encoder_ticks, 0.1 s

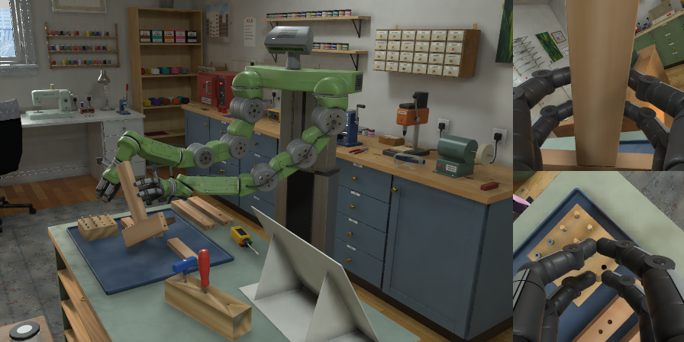R joints 17 23 48 42 122 113 -82, 645 -465 139, 22 -44 -87, -91 -41 -2, 0, tips 18 -8 146, 18 5 146, -18 10 147, -18 -10 146. L joints -44 38 8 48 66 53 -40, 732 -183 243, 99 3 16, 11 -85 -51, 42, tips 18 30 145, 18 -29 144, -18 -29 144, -18 30 145. Torso joints 682. Base. Camera 1688 1002 747, -78 -56 -28, -58 81 2
2242,2309,2599,2528,3440,3328,1112,0,18,-8,146,18,5,146,-18,10,147,-18,-10,146,1548,2482,2134,2589,2798,2652,1590,42,18,30,145,18,-29,144,-18,-29,144,-18,30,145,682,0,0,2048

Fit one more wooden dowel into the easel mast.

2229,2345,2650,2499,3423,3421,1058,0,18,-5,145,18,1,144,-18,4,145,-18,-5,144,1549,2481,2135,2590,2799,2651,1586,28,18,-17,117,18,31,100,-18,31,100,-18,-32,99,682,0,0,2048
